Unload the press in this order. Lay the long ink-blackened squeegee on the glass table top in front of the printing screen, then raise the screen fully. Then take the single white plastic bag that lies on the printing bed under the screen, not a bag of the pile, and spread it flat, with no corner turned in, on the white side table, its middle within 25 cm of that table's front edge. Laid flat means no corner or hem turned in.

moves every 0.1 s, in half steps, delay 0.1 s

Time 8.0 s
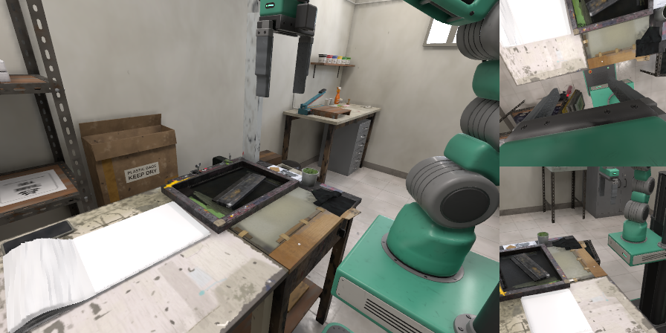C523 R516510373500600500569500572110e600478357

hold
R498500502
R493504507500504500500
R483512517500508500500
R468522529500514500500
R456530543500520500500
R447542558500526500500e452500516
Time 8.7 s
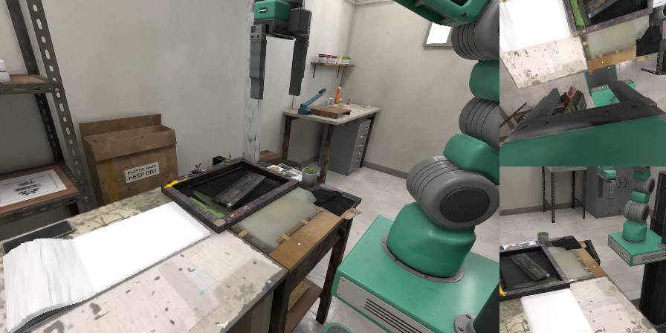C523 R512512377500600500574500568110e595478358

R438552572500530502500
R435564588502536502500
R433576602502540500500
R434588616502542500500
R438600629502546502500
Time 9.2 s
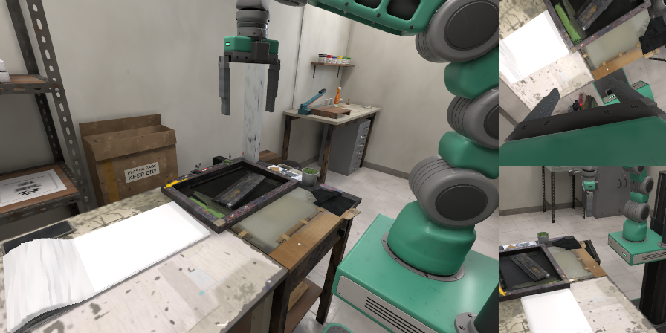C523 R497527396500600500590500544110e579482366

R446612641502548502500
R459622647502550502500
R471630651502550502500
R485634650502550502500
R500636646501550504500
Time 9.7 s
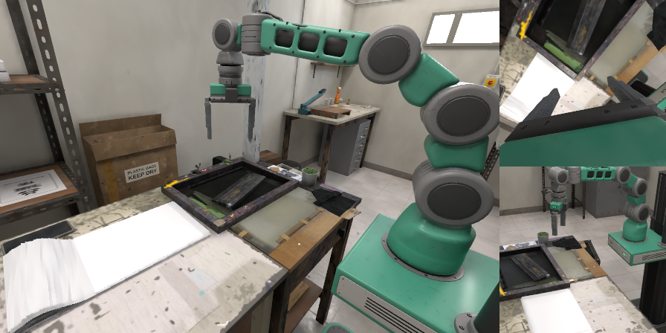C523 R487552427500600500600500509110e566491379

R512636638504548503500
R522634628504544503500
R528624615504540503500
R535616602502536502500
R535602588502532502500
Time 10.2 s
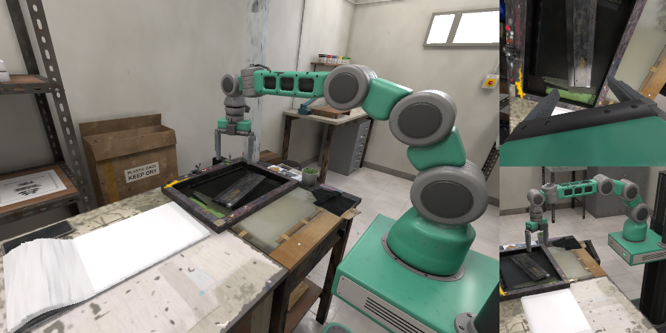C523 R490584458500600500596500472110e559508396

R532588569502526502500
R529568552504522501500
R522548536504516501500
R512528523
R506514509500504500500
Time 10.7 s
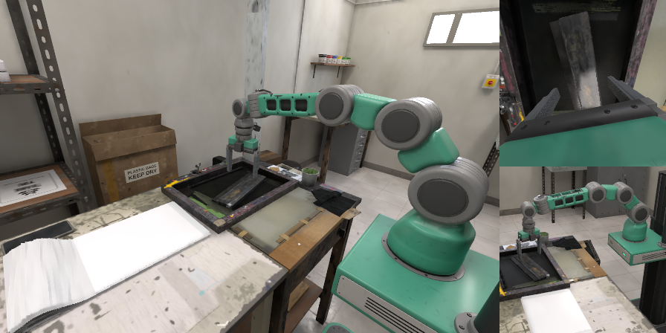C523 R497603474499600501588501452110e559518406

hold
hold
hold
R498510502
R498522502
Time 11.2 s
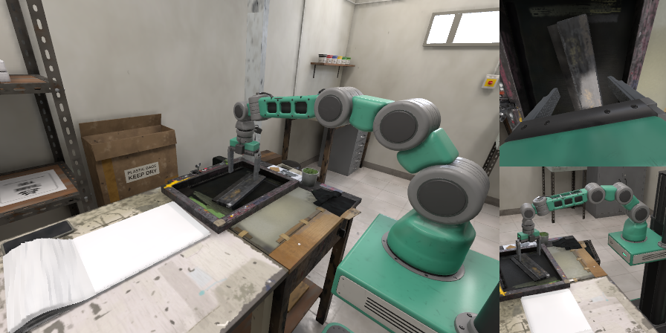C523 R498606476499600501587501450110e559520406

R495546503
R495560503
R496564501
R498556502
R500542500
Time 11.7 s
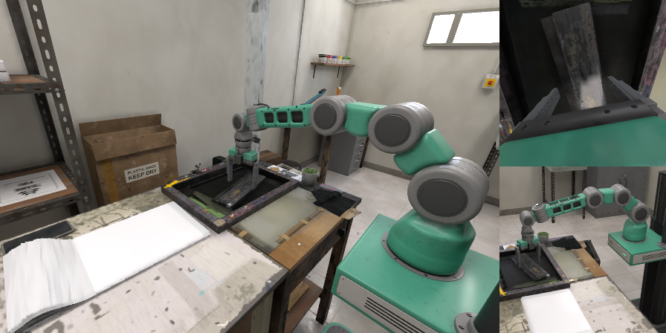C523 R497617476499600501587501450110e557525408

R500530500
R500516500
hold
hold
R502500500500500500460
R502500500500500500460
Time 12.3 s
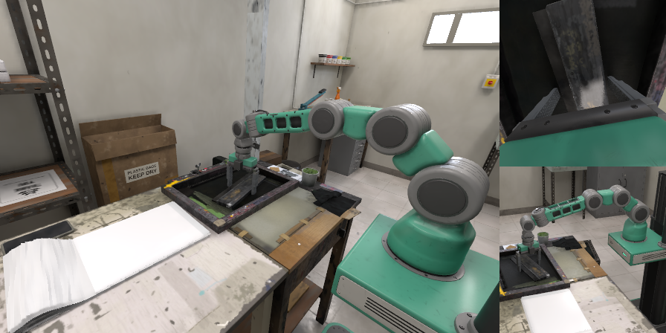C523 R497622476499600501587501450110e557528409

R500500500500500500460
hold
hold
R500500500500500500460
R500500500500500500460
R500500500500500500490
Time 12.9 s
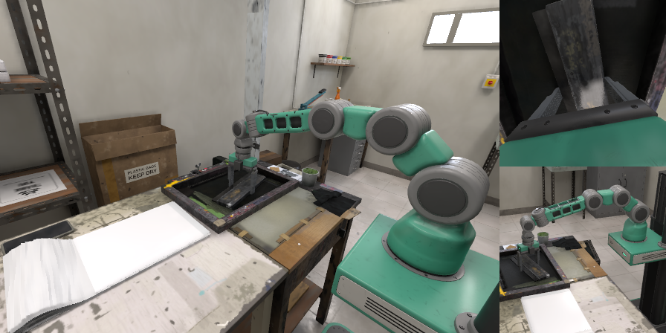C523 R497622476499600501587501450096e557528409

R500500500500500500490
R500500500500500500490
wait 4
R500488500
R500476500
R500448500
R505430495
R526430470500504500500
R549448442500510500500
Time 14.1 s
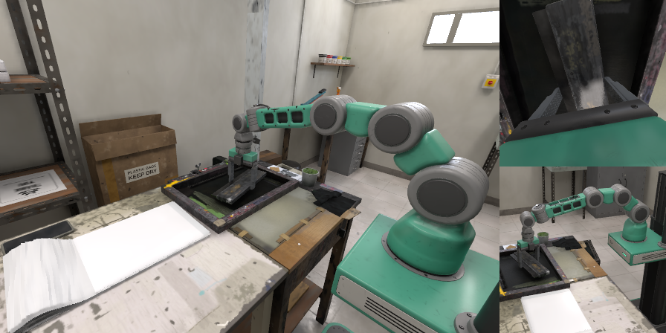C523 R497615476499600501587501450096e558523407

R567472419500514500500
R573486410500514500500
R578498406498514498500
R578498406498514498500
R578500406498514498500
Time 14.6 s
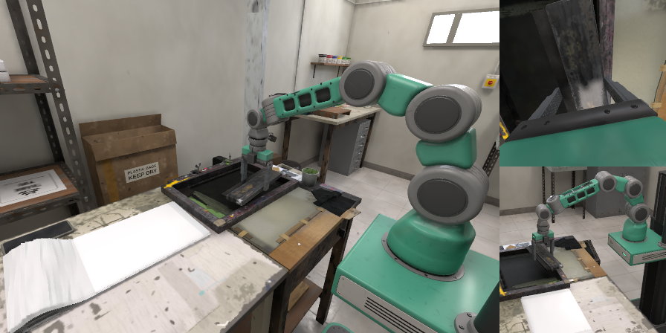C523 R514608456499600502581503441096e573499390

R576500406498514500500
R576504406498514500500
R571510413498514500500
R552536434498510498500
R531558463498506498500
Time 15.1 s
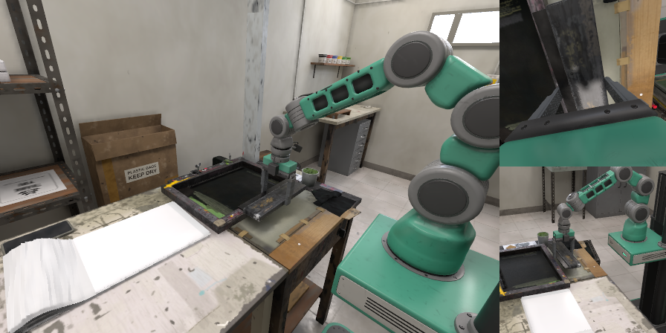C523 R530609436498600503574503432096e584491377

R511564486
R503550496
R500532500
R500524500
hold
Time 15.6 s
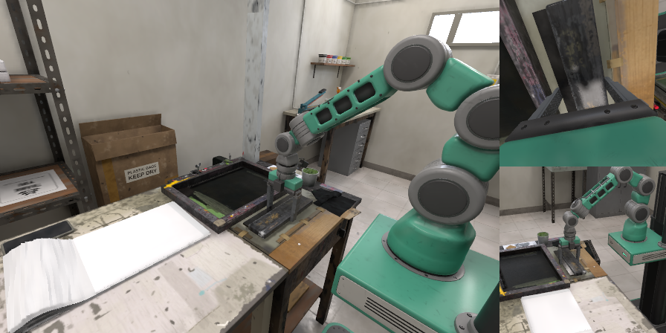C523 R534622431499600502572502431096e582494379

R500504500
hold
hold
R500500500500500500514
hold
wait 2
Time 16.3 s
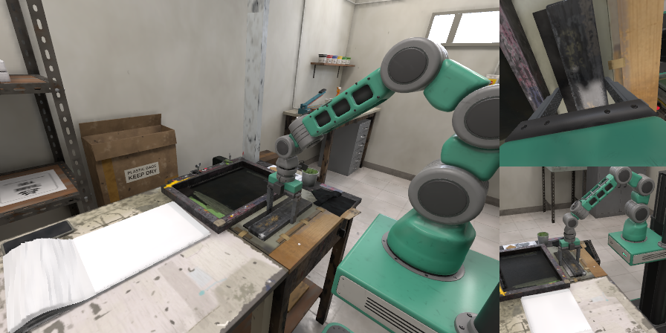C523 R534623431499600502572502431096e582494379

hold
hold
hold
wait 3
R500490500
R500478500500500500460e510496490
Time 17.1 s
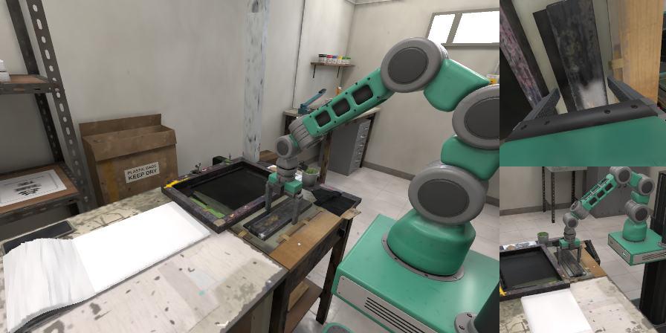C523 R534623431499600502572502431110e582494379

R500454500500500500460e520488481
R494438499500500500460e520482479
R468434498e506484487
R436446495498500500460e484496501
R408468492496500497460e461510515
